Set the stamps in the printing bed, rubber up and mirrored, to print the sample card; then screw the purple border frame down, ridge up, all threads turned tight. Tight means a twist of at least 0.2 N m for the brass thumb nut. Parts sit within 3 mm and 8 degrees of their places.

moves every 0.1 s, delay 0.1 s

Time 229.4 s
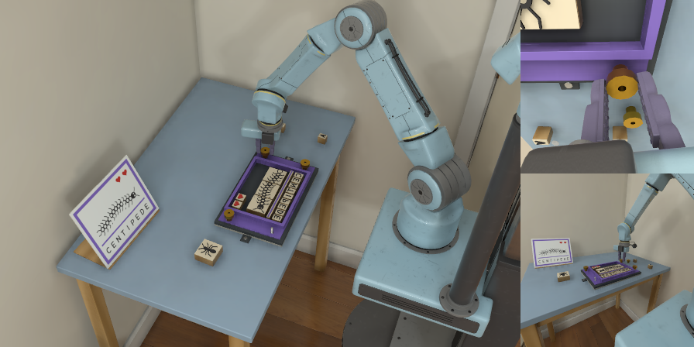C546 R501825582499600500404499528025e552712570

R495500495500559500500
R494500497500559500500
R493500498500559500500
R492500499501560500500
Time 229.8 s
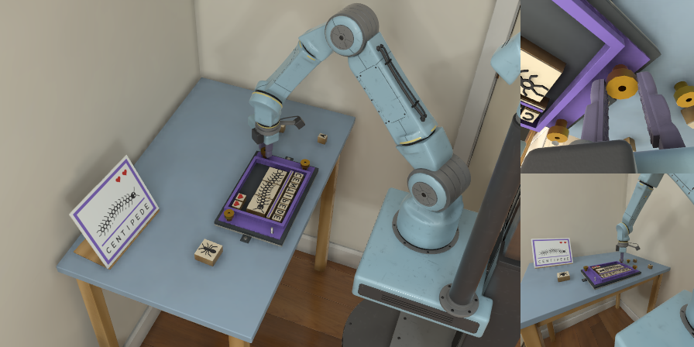C546 R500825580499600500459500591025e546710561

R492500501501560500500
R493500503500559500500
R493500504500558500500
R494500505501559500500
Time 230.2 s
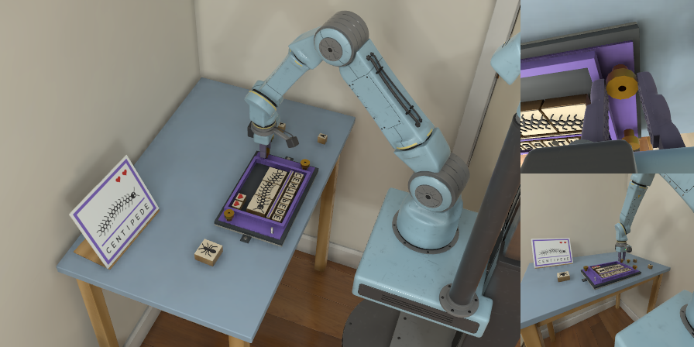C546 R497826580499600500544501590025e540711553

R495500506501559500500
R497500507500559500500
R498500508500559500500
R500500508501559500500
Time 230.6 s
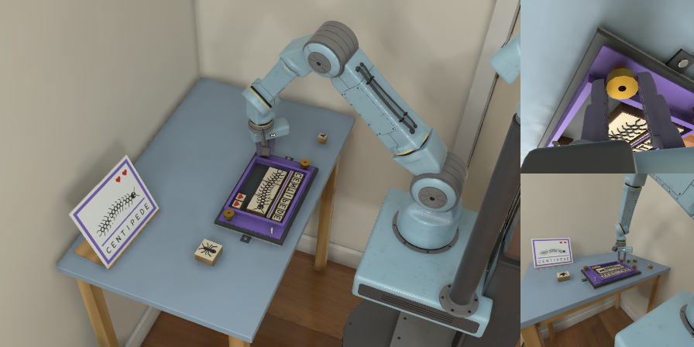C546 R495826582499600500597501524025e533713546

R501500508501559500500
R503500507501560500500
R504500506501559500500
R505500505500559500500
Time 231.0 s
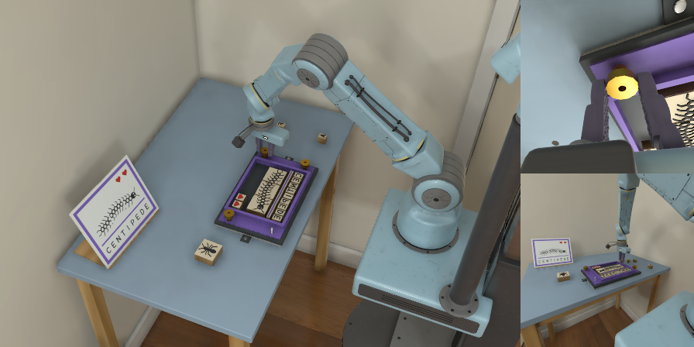C546 R496826585499600500581500441025e527716538

R506500504500558500500
R506500502501558500500
R506499501501557500500
R504499501500539500500
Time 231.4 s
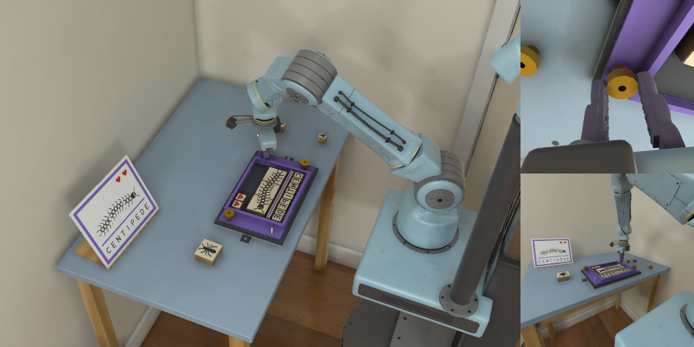C546 R498826586499600500506500400025e521721530

R501499501500515500500
R500499501
hold
R500499501501499500510
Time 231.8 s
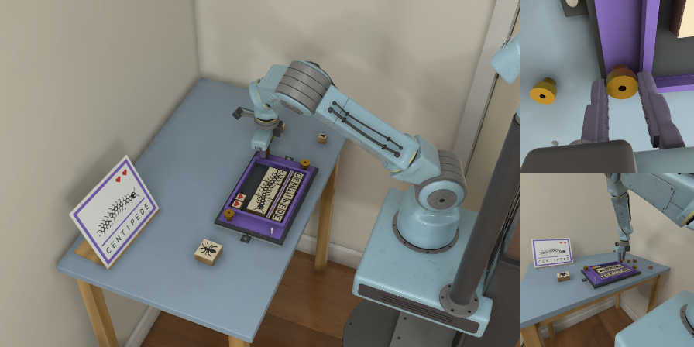C546 R499826586499600499471499404025e519723527

hold
hold
hold
hold
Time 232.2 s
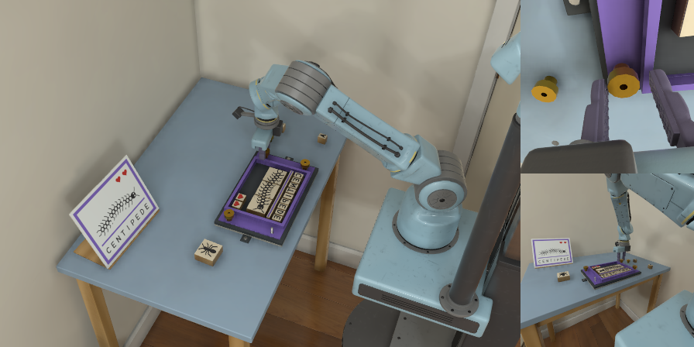C546 R499826586499600500472500404035e519723526

R500500501500495500500
R499501503500489500500
R497501503500476500500
R495500502500462500500
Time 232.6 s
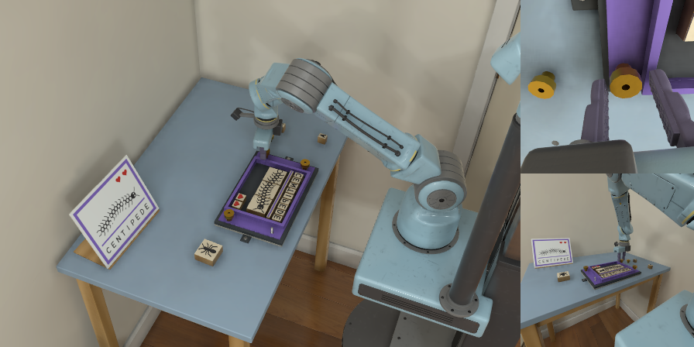C546 R499826587499600500484500401035e519723528

R494500499499453500500
R493500498499448500500
R493500497500447500500
R494500495500446500500
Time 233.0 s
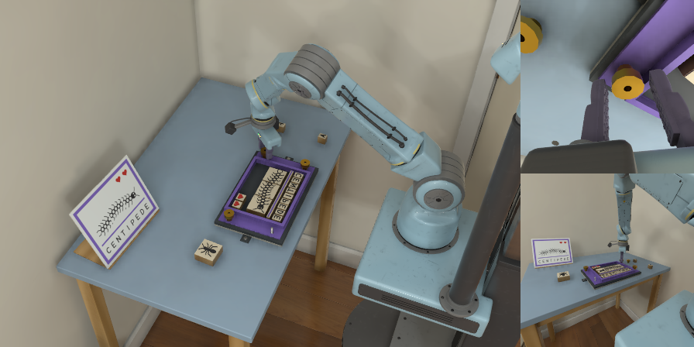C546 R496826587499600500553500415035e524719535

R495500493500446500500
R496500493500446500500
R498500493500447500500
R500500492500446499500
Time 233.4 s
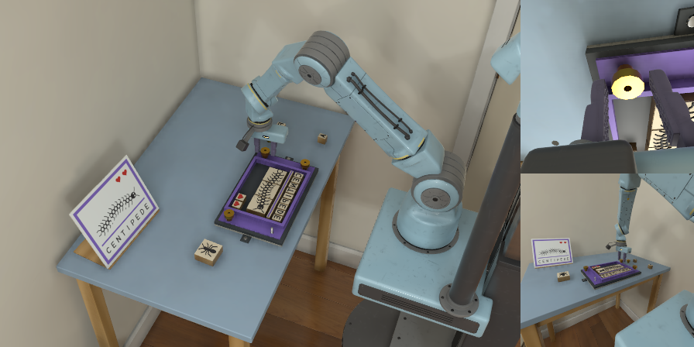C546 R494826584499600500598501480035e529715541

R501499492500445500500
R502500492500446500500
R504500494500446500500
R505500494500446500500
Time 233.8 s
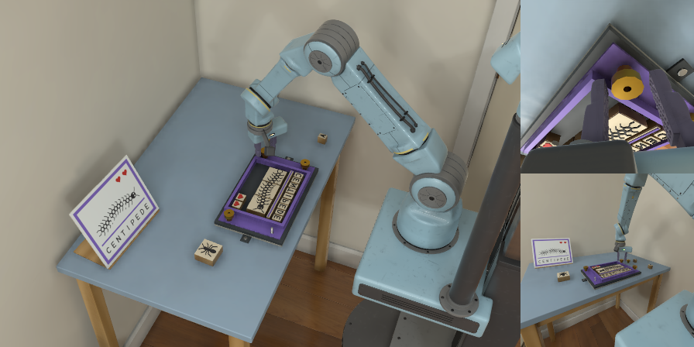C546 R495826581499600500582501558035e535712547

R507500495500446500500
R508500496500446500500
R508500499500446500500
R508500500500446500500
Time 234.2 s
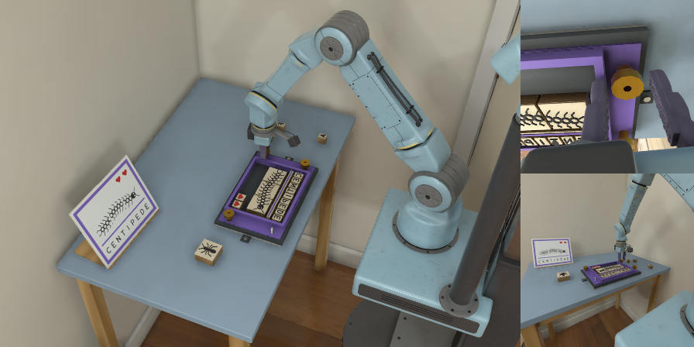C546 R498826579499600500514500599035e541710554

R508500501500445500500
R507499503500447500500
R506500505500446500500
R505500506500445500500
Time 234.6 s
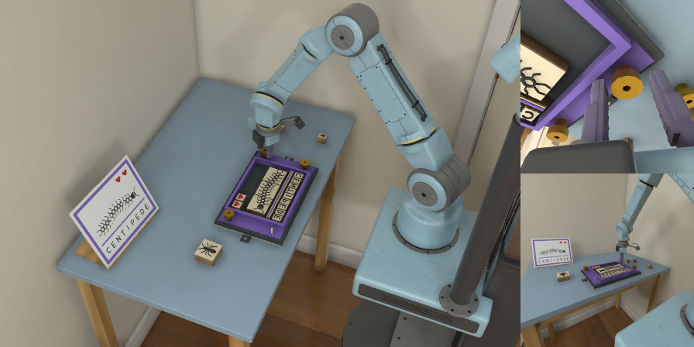C546 R501825580499600500438499578035e547710562

R504500506499445500500
R503500507499446500500
R501501507500451500500
R499500506500458500500
